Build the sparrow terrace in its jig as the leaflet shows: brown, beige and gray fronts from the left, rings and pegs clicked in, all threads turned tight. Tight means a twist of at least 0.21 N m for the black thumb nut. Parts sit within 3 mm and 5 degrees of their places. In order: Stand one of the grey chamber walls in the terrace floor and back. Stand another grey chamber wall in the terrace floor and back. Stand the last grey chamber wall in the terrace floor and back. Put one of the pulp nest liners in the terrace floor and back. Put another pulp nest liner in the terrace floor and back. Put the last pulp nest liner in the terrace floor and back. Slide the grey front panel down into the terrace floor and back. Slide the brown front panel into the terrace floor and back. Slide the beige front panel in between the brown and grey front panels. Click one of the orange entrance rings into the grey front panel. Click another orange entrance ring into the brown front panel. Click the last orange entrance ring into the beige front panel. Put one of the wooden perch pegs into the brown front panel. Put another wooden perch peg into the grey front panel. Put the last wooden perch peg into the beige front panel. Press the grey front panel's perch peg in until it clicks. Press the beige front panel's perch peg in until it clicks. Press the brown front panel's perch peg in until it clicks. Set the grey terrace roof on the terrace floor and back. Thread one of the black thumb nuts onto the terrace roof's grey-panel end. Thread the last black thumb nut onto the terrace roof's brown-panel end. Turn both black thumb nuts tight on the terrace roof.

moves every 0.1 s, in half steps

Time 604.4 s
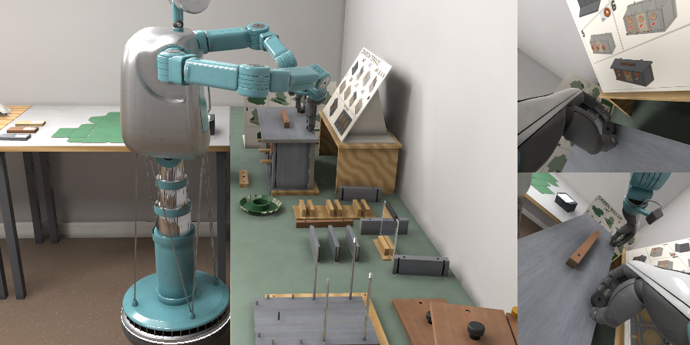C521 R549642731500600499502501600028t515525624i524568625m507568625e498587658 L546642793500600500449500414028t515475624i524432625m506432625e501578837

R499500501500398500500 L500500500500400500500e517500418
R499500501500410500500 L500498500501412499500e510496431
R499498501500436500500 L500500500501438499500e504492451
R500498500500468500500 L500500500501470499500
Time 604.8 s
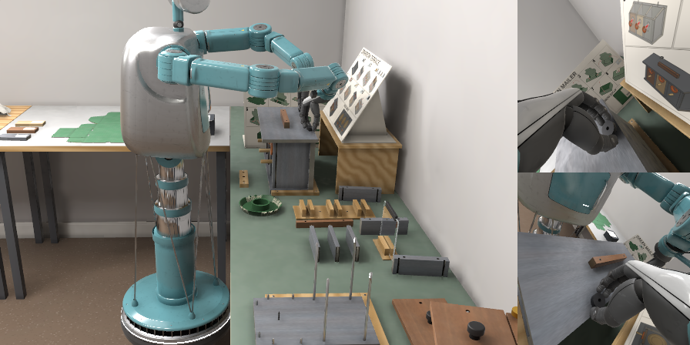C521 R548642732500600501449499586028t515525624i524568625m507568625e505590673 L546642793500600501502501400028t515475624i524432625m506432625e503578823

hold
hold
hold
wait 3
L501498501
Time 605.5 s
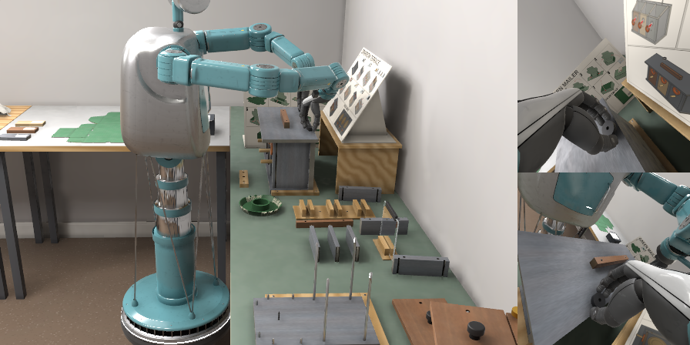C521 R548642731500600500447500585028t515525624i524568625m507568625e506590675 L545642793500600501503501400028t515475624i524432625m506432625e503577822

hold
hold
hold
Rt500504500i500496500m500496500 Lt500496500i500505500m500505500
R500502500 L500502500
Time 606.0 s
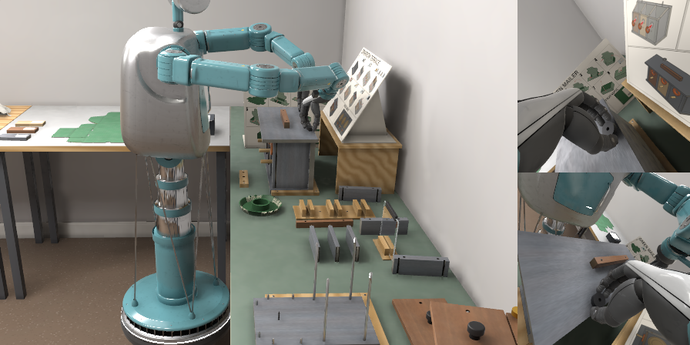C521 R548642731500600500447500585025t515527624i524566625m507567625e506590675 L546642793501600501503501400025t515474624i524434625m506434625e503577822

Rt500504500m500496500 Lt500499500i500505500m500505500
Ri499499500m500499500 Lt500501500i500505500m501500500
Rt501513496i498494498m499494497 Lt500496499i500502499m500502499
Rt502524491i498489496m499489495 Lt501483496i499506498m500507497
Rt503528489i498487495m499487494 Lt502477493i498509497m499510496
Ri498486496m500487495
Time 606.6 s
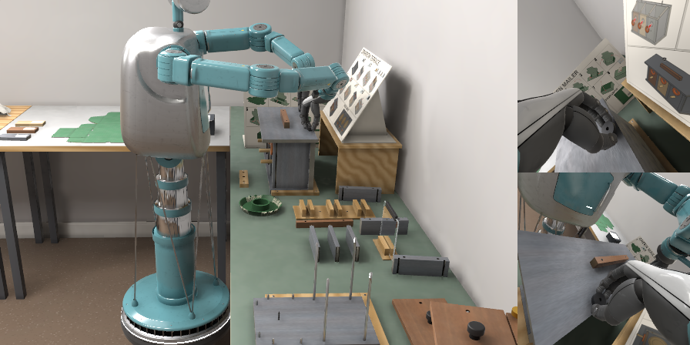C521 R548642731500600500448500585019t516530623i524565625m506565624e506590675 L546642793501600501502501400020t515472624i524437625m506436625e503577822

Rt502526490 Li499510497m499511496
L500502500t502479493
R499502501500512500500 L500502500500512500500t502476492i498511496m500513495
R500502500499538499500 L500502500499538501500t501480494i498509497m500511496
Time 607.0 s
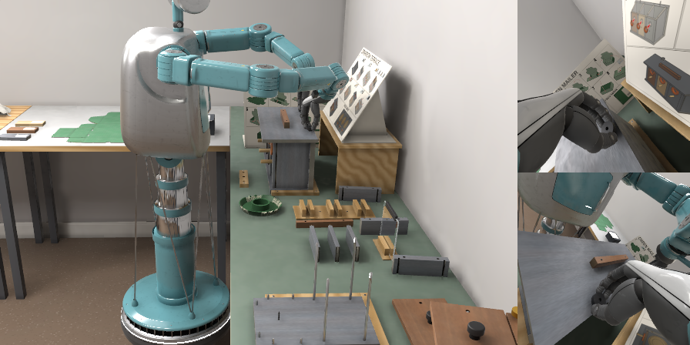C521 R548642731500600500450500587019t515530624i524564625m506564624e505590674 L546642793501600501499501400019t516471624i524438625m506436625e503577822

R500502500499568499500 L501502501499568501500t501478492i498510496m500512495
R501504501499594499500e462486417 L500502500500592500500t500479493i498509497m500511496e486470562
R503502500500602500500 L499502501500602500500
R503502500501596499500e468458442 L500502503500594500500t501476492i498510497m500512495
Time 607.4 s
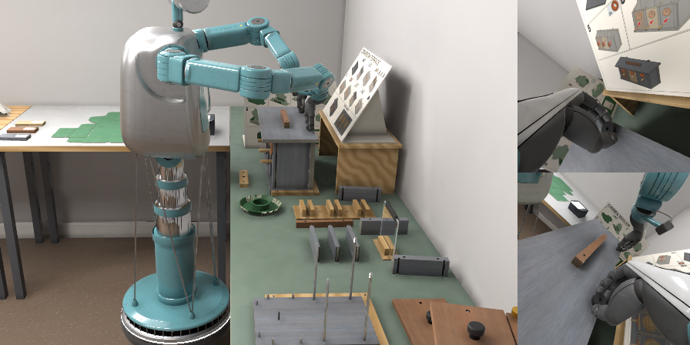C521 R548642731500600499508501600019t514530624i524564625m507564624e498588659 L546642792501600500443501418019t516472624i524438625m506437625e501572834

R503504500501586499500 L500502503501586501500t501473490i498512496m499514494e479484566
R503502500501580499500 L501502501501580501500t501471489i498513495
R503502500500578500500e492474492 L501502501499576501500i498514495
R503502500500578500500 L503502503499576501500
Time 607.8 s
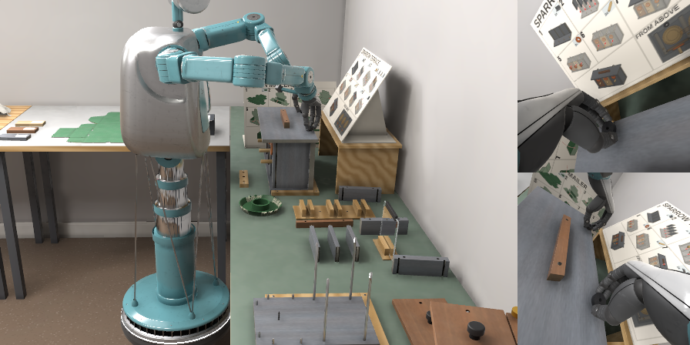C521 R548642731500600499557501582019t514530624i524564625m507564624e495579653 L546642792501600501409501458019t517471624i524438625m505437625e496570848

R503502500500582500500 L503502503500580500500e467496561
R503502500499588499500e516506521 L503502503500588500500
R504502499499592499500 L503502503499590501500
R504502499499584499500 L503502503500582503500t500472489e473490535
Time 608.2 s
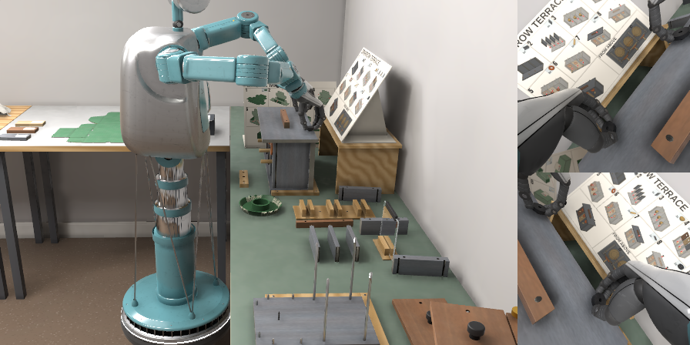C521 R548642731499600500596501528019t514530624i524564625m507564625e498580657 L545642792501600501403500526019t517471624i524438625m505437625e489569860

R504502499499576499500 L503502503501572501500
R504502499499572499500e527496552 L503502503500568500500
R504500499500570500500 L503502503499566501500
R504500499499568501500 L504502501499564501500e500550514
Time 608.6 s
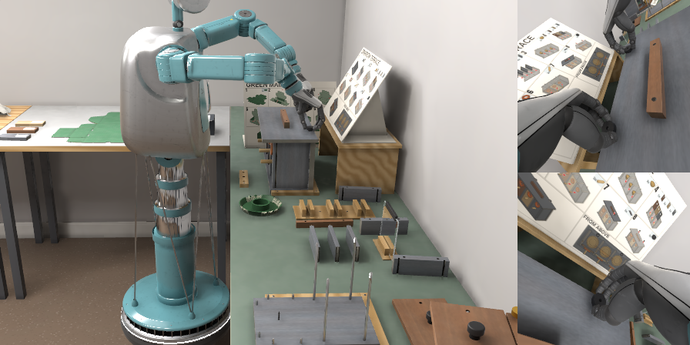C521 R548642732500600501597500476019t513530624i524563625m507564625e503580668 L545642792501600501429500570018t517471624i524437625m505437625e487569863

R503502497497566500500 L504502501501564501500t499473490e506572511
R503502497497572500500 L504502501501570501500e511586500
R503502497499586501500t505527490i498488496e520502574 L504502501500584503500e521592479
R503502497499598501500e515480586 L504502501499596501500
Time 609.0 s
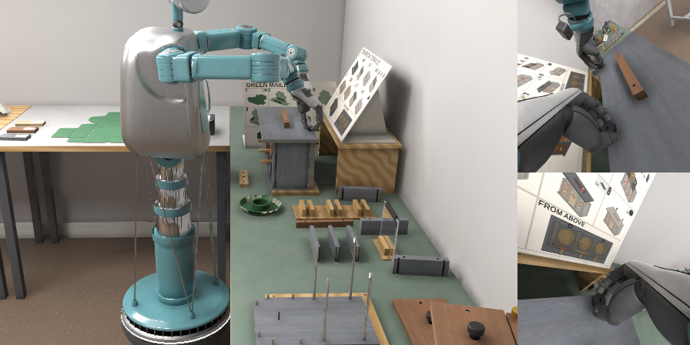C521 R548642732500600500572500430019t513530624i524563625m507564625e507581681 L545642793501600502473499596019t517471624i524437625m505438625e489585863

R503502497499606501500e510474589 L504502501499606501500
R501500496499608499500e506488585 L504502501500606503500
R501502496499594499500e501490572 L504500499500594503500
R501500499499572501500e497494554 L503500500501572501500t498473490
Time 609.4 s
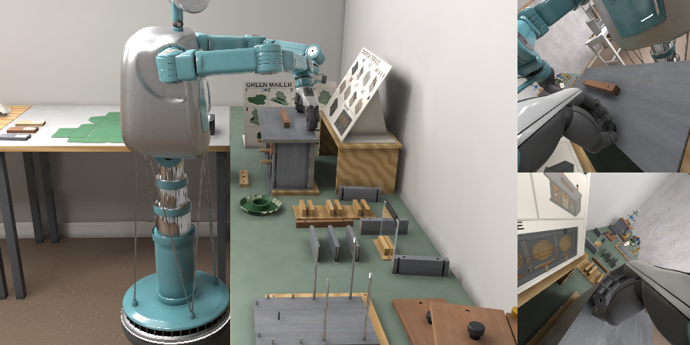C521 R548642732500600500507500400019t514530624i524563625m507564624e509577698 L545642793501600500544500590018t517471624i524437625m505437625e498590846

R501500499500540500500 L503500500501540501500
R500500497500514500500
Rt506528489
hold
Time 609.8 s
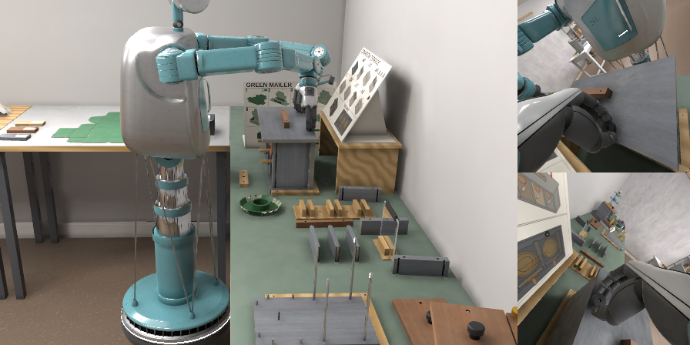C521 R548642732500600500489500401019t514530624i524563625m507564625e509578702 L545642793500600500560500580018t516471624i524437625m505437625e500590840

Rt505526490i498489496m499489496 Lt498474490
Rt502513496i499494498m500495498 Lt499487496i499507498m500506497
Rt499500500i500501500m500501500 Lt501500500i500499500m500501500
Rt499499500 Lt500501500m500499500
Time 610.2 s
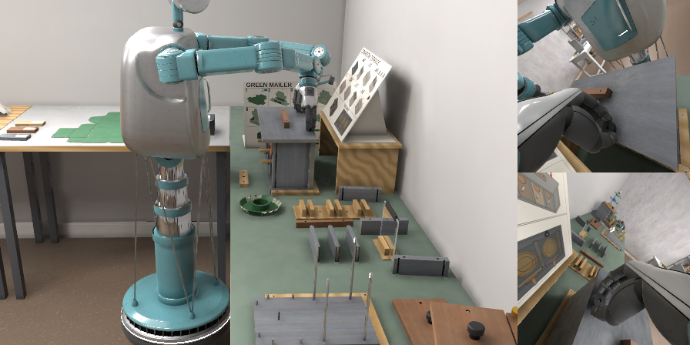C521 R548642731500600500489500401021t514528624i524564625m506564625e509578702 L545642793500600500560499580020t516471624i524436625m505436625e500590840

Rt500499500i500502500m500502500 Lt500502500i500499500m500499500
R501500499t500499500i500502500m500502500 Lt499502500i500499500m500498500
Ri500502500m500502500 L501500499t499503500i500498500m500497500
Ri500501500m500501500 Li499498500
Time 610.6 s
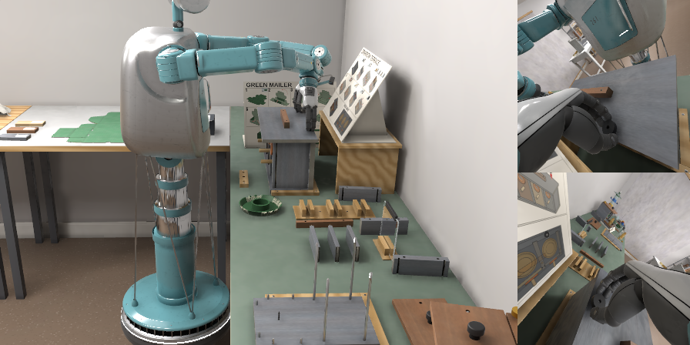C521 R548642731500600500489500401026t514525624i524566625m506567625e509578702 L546642793500600500559499580026t516474624i525433626m505433625e500590840

Rt500500499
hold
hold
R501498501500484500500 L500500500500484500500
R501498501500456500500t500501500 L500500500500456500500
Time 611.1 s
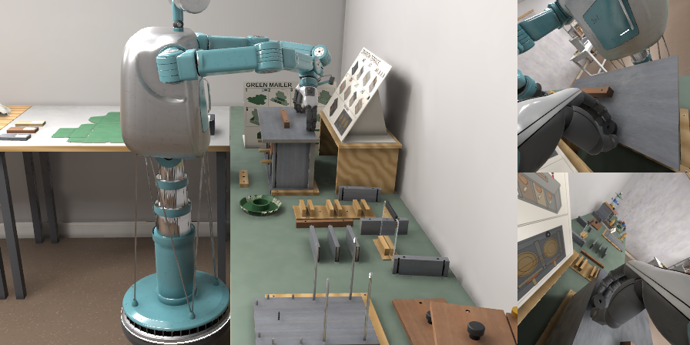C521 R549642731500600500493500400027t514525623i524566625m506567625e509577701 L546642792500600501556499583028t516475624i524432626m505432626e500590841

R500500500500426500500e496466456 L500500503500426500500
R497500500500404500500 L499500501499402499500t500499500m501500500
R497500500499396501500 L499498501499394499500
R499500499500400503500 L499498499499398499500e452472573
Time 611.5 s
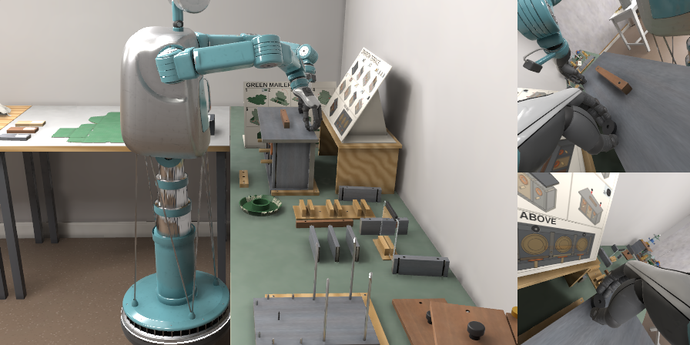C521 R548642731500600499554499416027t514525624i524566625m506567625e507571690 L546642793500600502496498600028t516475624i524432626m506432626e491589859

R501500499501406501500 L500498500499406499500t499500500
R500500500501416501500 L499500499497416500500e477452528
R499500499500424500500 L499500499497422500500
R501500499500428500500e479494439 L500500500497426500500
